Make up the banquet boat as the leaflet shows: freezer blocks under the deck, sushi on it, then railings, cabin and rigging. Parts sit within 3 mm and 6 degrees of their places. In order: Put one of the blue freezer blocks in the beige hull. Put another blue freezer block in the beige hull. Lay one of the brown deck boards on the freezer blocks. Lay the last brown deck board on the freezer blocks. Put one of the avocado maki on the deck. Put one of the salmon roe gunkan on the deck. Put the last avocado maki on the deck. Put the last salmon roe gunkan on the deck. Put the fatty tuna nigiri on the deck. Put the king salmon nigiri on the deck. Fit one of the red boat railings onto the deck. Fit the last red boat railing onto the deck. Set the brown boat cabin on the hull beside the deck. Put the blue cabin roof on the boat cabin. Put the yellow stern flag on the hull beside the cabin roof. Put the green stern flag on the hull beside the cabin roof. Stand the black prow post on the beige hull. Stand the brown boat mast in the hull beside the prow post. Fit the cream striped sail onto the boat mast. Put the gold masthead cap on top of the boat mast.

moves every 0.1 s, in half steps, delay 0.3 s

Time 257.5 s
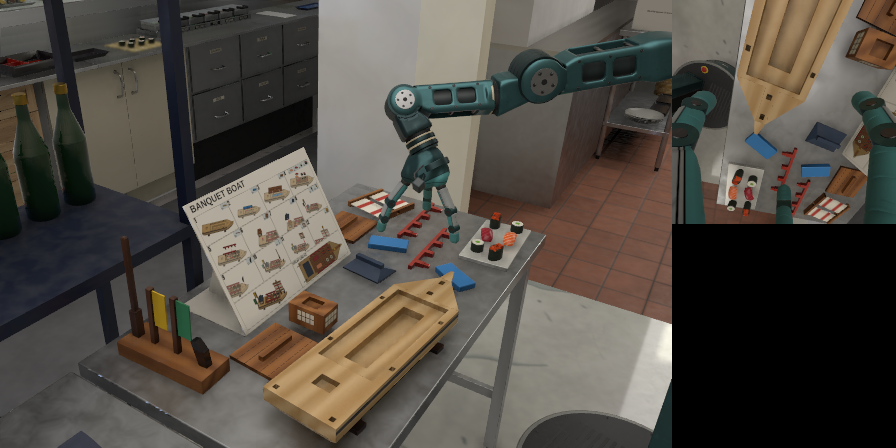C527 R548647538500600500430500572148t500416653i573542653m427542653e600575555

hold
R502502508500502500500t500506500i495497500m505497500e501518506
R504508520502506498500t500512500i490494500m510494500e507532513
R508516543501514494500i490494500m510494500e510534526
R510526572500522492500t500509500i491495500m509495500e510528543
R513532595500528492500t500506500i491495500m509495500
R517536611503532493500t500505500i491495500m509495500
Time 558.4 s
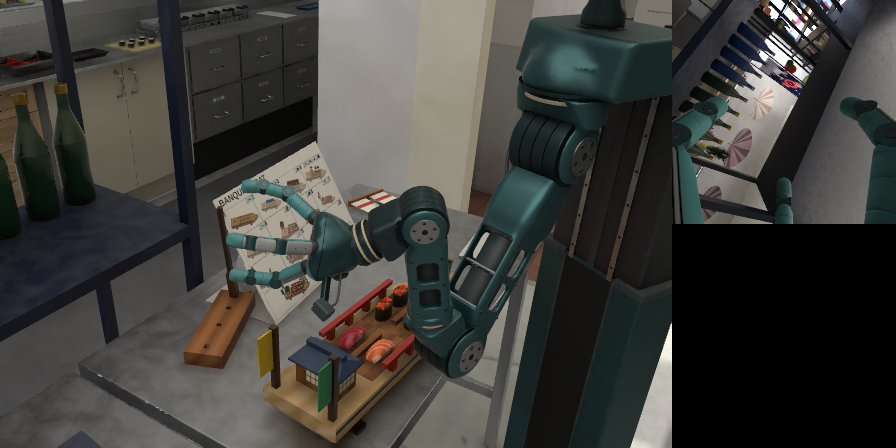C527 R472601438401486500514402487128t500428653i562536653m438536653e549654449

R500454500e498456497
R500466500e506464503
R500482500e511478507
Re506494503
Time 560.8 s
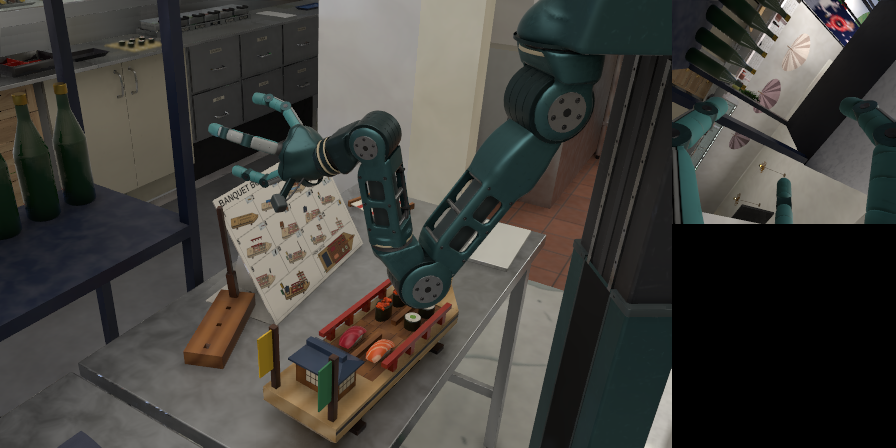C527 R464587501411486544507402482128t500428653i562536653m438536653e539640477

B500500426
B500500431
B500500437
R500500498 B500500444
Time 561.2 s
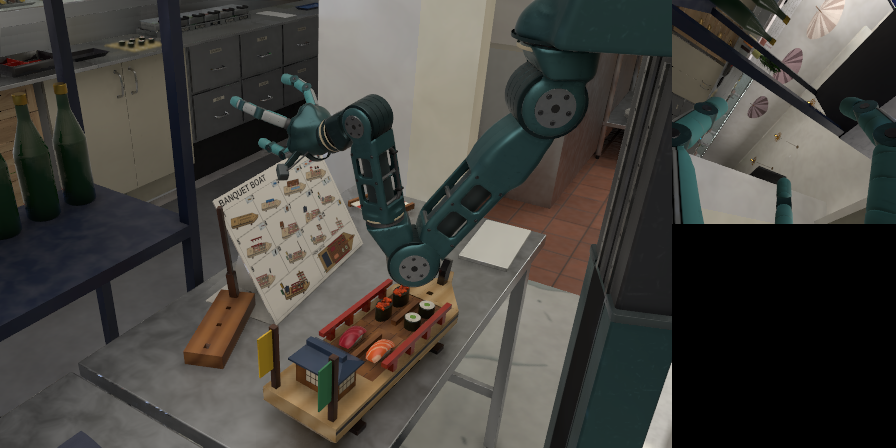C527 R472587534425486564502402481128t500428653i562536653m438536653e538640493

B500500451
B500500460
B500500469
R498500498 B500500479
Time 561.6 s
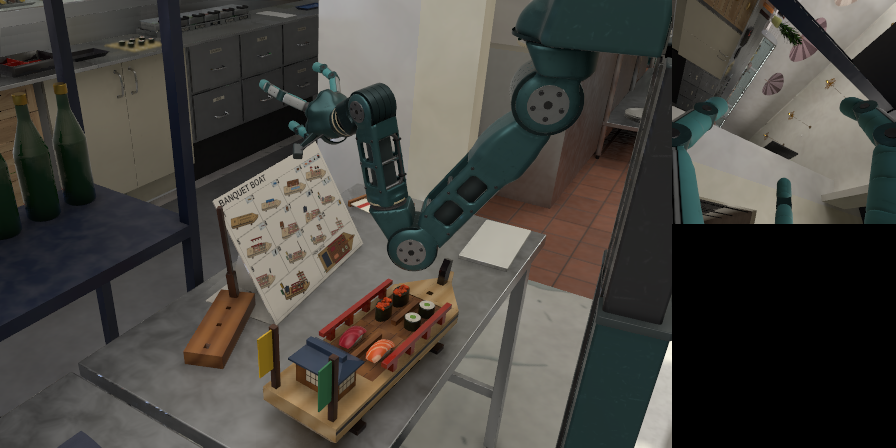C527 R484587559439486578499402481128t500428653i562536653m438536653e541640505

B500500488
R498500498500498500500 B503500495
B513500497
R498500500500500500500 B528500496
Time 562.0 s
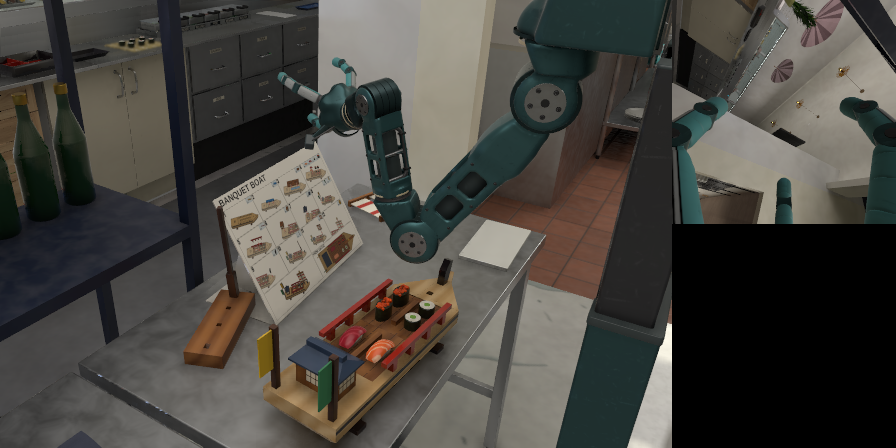C527 R491587570447486583497402481128t500428653i562536653m438536653e543640511

R492504506 B542500493
B552500491
B556499489
B554499489
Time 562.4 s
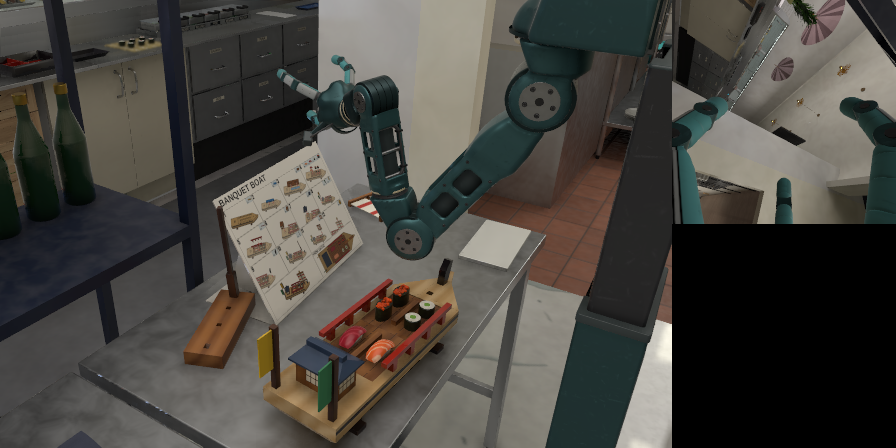C527 R489586573447485584497402481128t500428653i562536653m438536653e538640515

B547500492
B536500495
B522500495
hold
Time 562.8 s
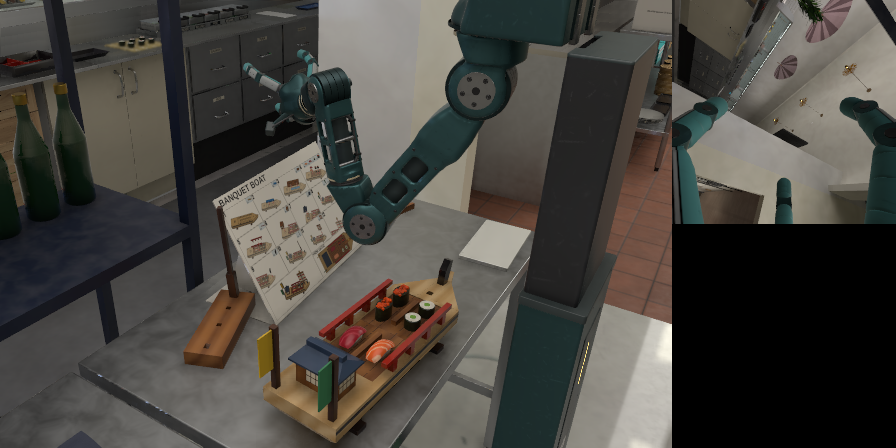C527 R469587591450486586496402481128t500428653i562536653m438536653e519640529

hold
hold
hold
hold
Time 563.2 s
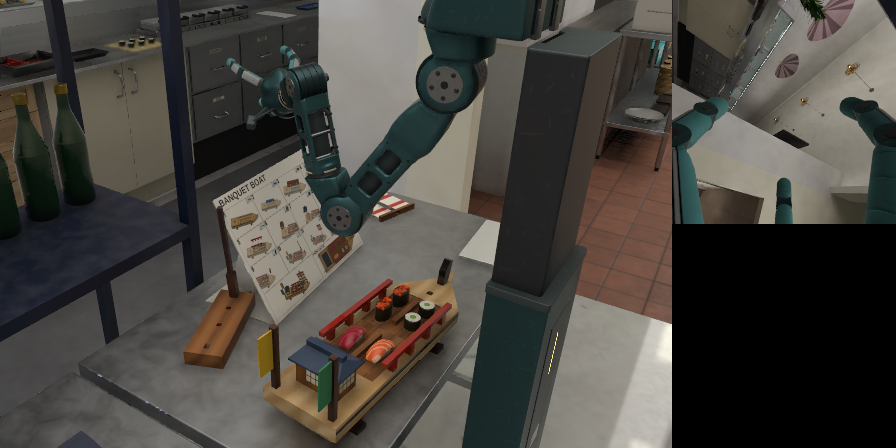C527 R461587598451486586496402481128t500428653i562536653m438536653e511640536

hold
hold
hold
hold
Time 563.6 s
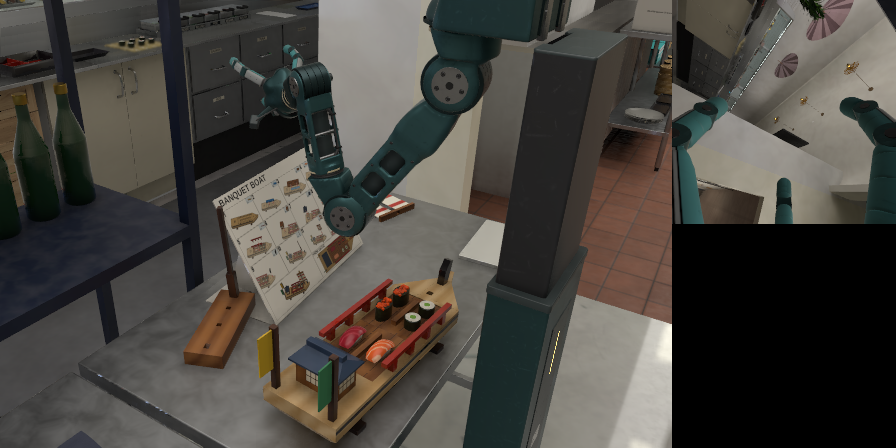C527 R463587597451486586496402481128t500428653i562536653m438536653e511640536

hold
R492508490502494494500
R484516476506488486500
R472528450512476476500
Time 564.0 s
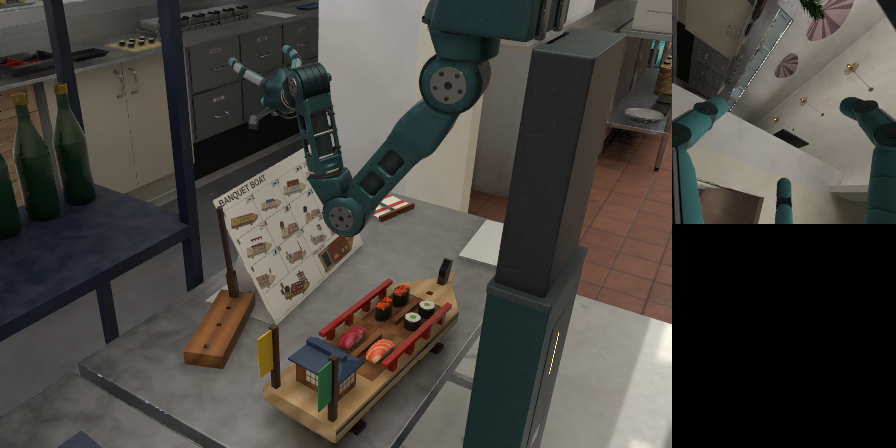C527 R463587597451486586496402481128t500428653i562536653m438536653e511640536

R462540428516464464500
R453550412518456456500
R449556402520452452500
R447560398522450448500
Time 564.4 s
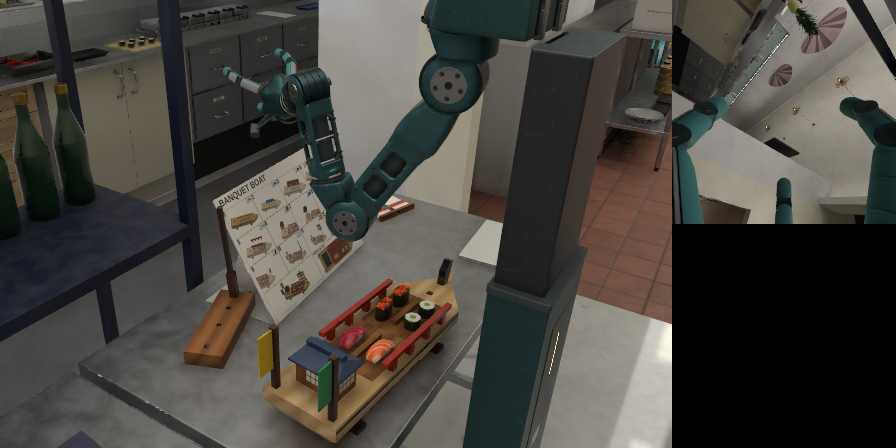C527 R459590591441487580488404476128t500428653i562536653m438536653e514642533

R447560400524448448500
R449560402524446448500
R451560406528446450500
R453560412532448450500
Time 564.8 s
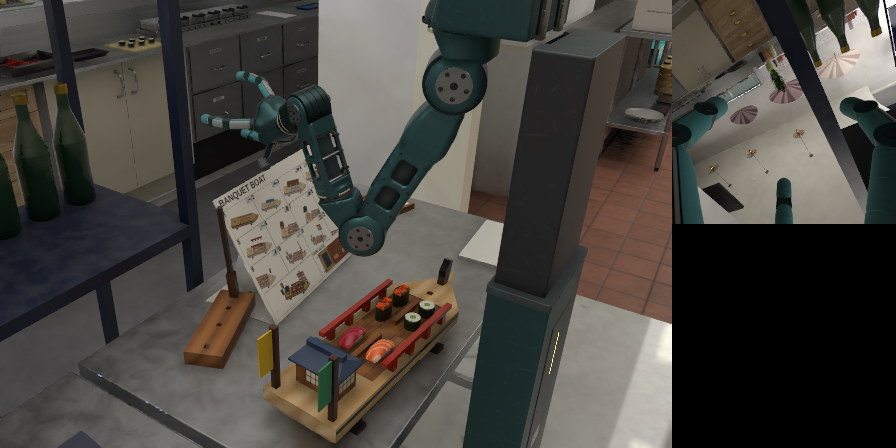C527 R447603570416503554467417454128t500428653i562536653m438536653e519645525

R457560418532450450500
R461562424534452450500
R468566430534452450500
R474574436534454448500
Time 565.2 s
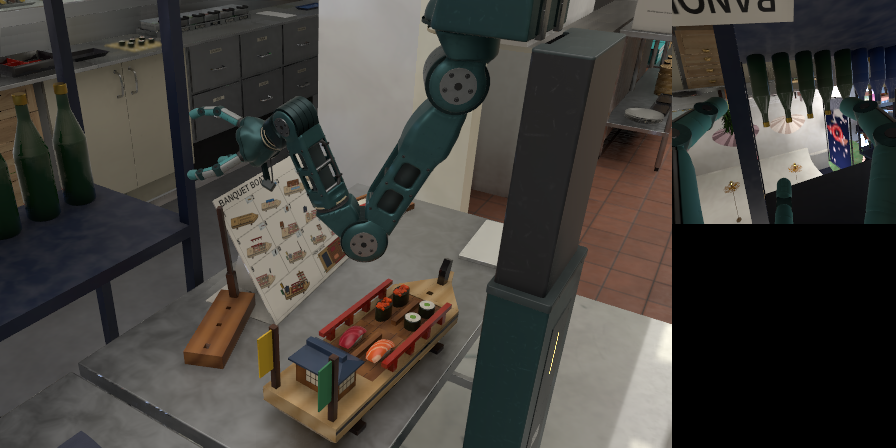C527 R436617549407531522464444425128t500428653i562536653m438536653e518645521

R482580442532458446500
R494590450526462442500
R506600458524466440500
R516608466522470438500
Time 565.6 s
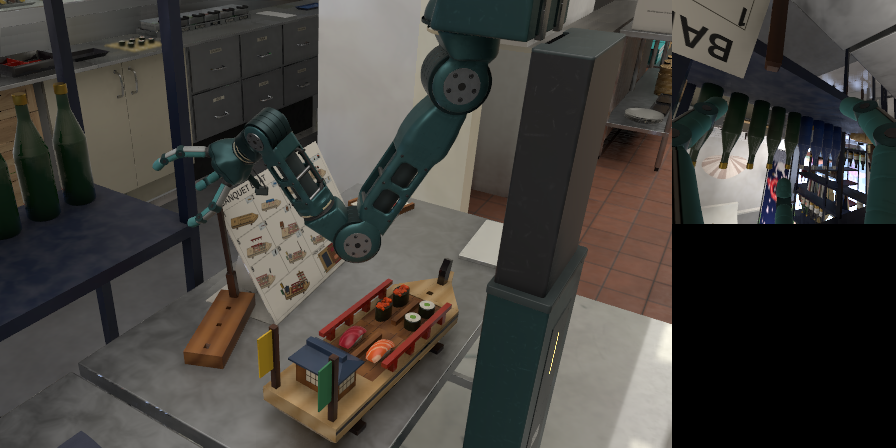C527 R429632532422562502480478405128t500428653i562536653m438536653e514643516

R522610470518472436500
R530610474516472436500
R534606476514474438500
R534596482512478448500
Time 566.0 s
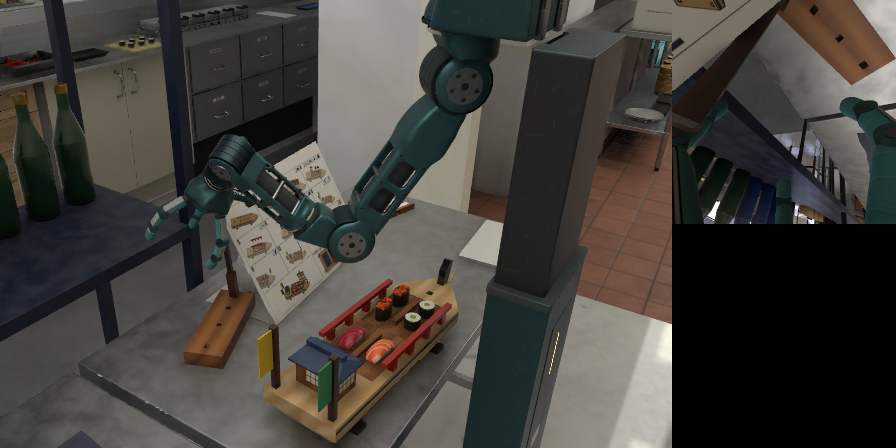C527 R431655523457590500501501400128t500428653i562536653m438536653e510641512

R530580488508484462500
R520554494504492480500
R508528498
hold
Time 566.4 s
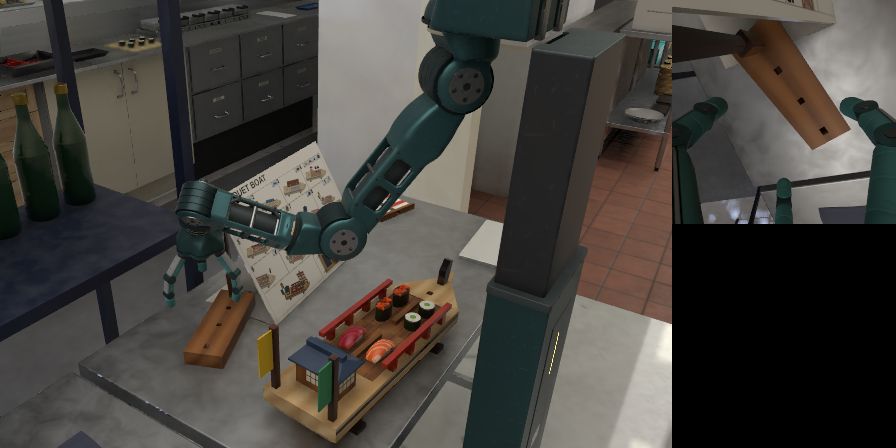C527 R439678518501600507522506403128t500428653i562536653m438536653e506638509

hold
hold
hold
R496504490494496504500
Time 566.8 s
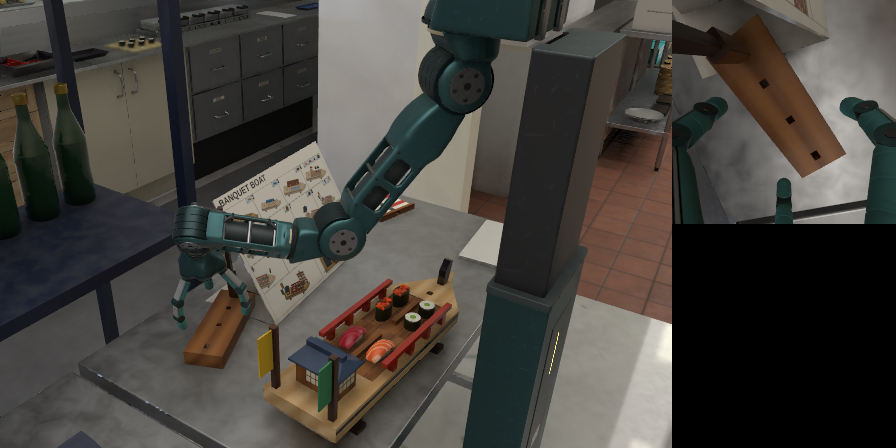C527 R442686517510599509527506404128t500428653i562536653m438536653e505638508

R492508478490490510500
R492516474490488512500
R492526476490490510500
R494534484
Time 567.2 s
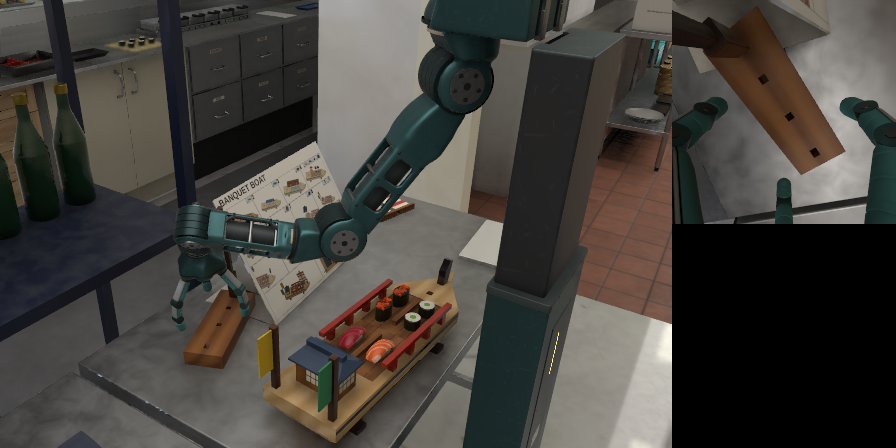C527 R441687515507600506529504404128t500428653i562536653m438536653e506638508

R498538494498498502500
R500536500
R500532502
R500526502
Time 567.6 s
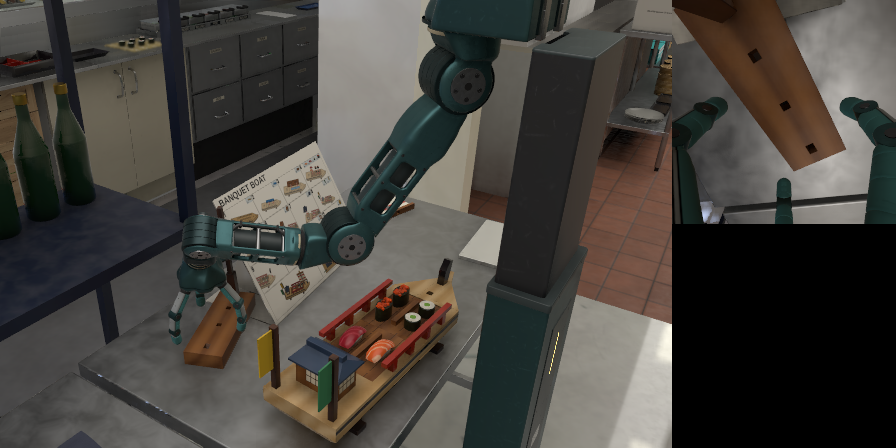C527 R440693511501600501534501406128t500428653i562536653m438536653e509640508

R500518500
R500512500
R500506500
R500502500
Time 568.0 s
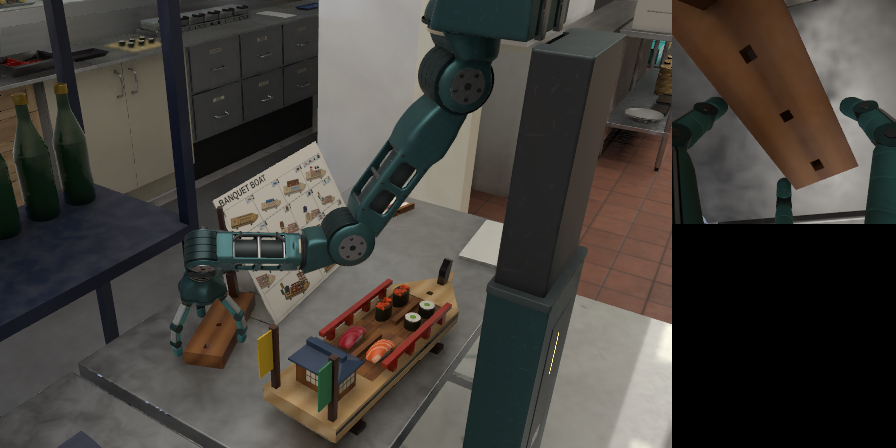C527 R440699511501600501534501406128t500428653i562536653m438536653e509640508

hold
hold
Rt500506500i496498500m503498500
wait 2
Rt500502500i496498500m503498500
Rt500501500i496498500
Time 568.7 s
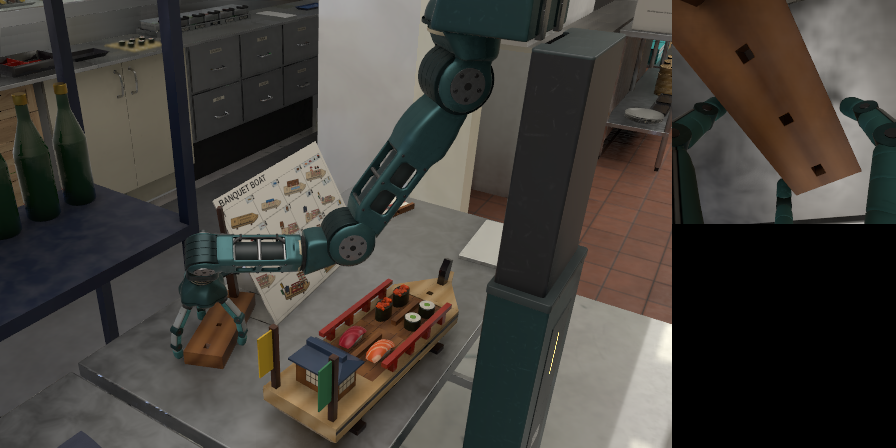C527 R440701511501600501534501406126t500428653i562536653m438536653e510640508

Rt500501500i496498500m503498500
Rt500502500i496498500m503498500
Rt500503500i496498500m503498500
Rt500503500i500500499m503498500
Rt500503500i501500500m503498500
Rt500503500m503498500
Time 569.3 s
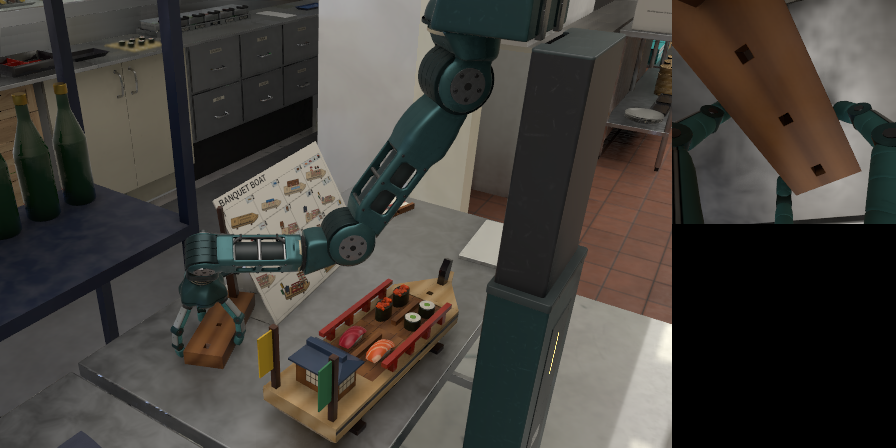C527 R440701511501600501534501406113t500435653i555532653m444532653e510640508

Rt500503500m504498500
Rt500503500
Rt500503500m504498500
Rt500498500m504498500
hold
Rm504498500
hold
Rt500507500i491495501m508495500
Rt500515500i481489500m518490499
Rt500521498i474485498m525485496
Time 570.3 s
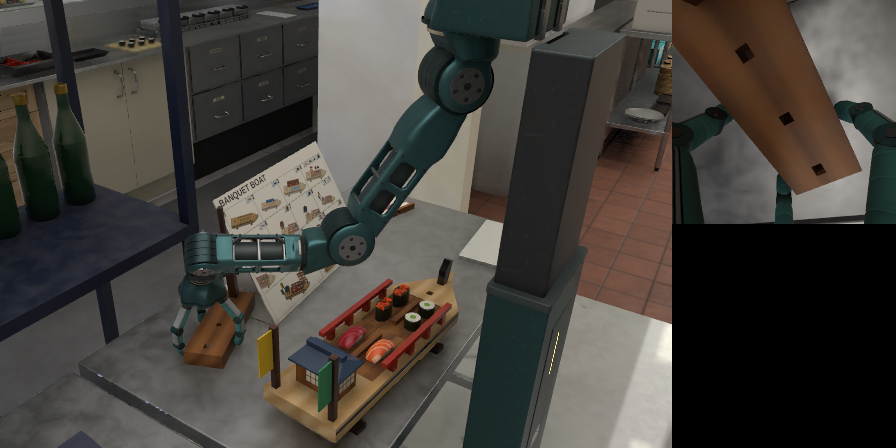C527 R439701511501600501534501406108t500437653i556533652m449530653e509640508

Rt500518499
R502500498m521488497
R500498494t500513499
R500498490
R498496484
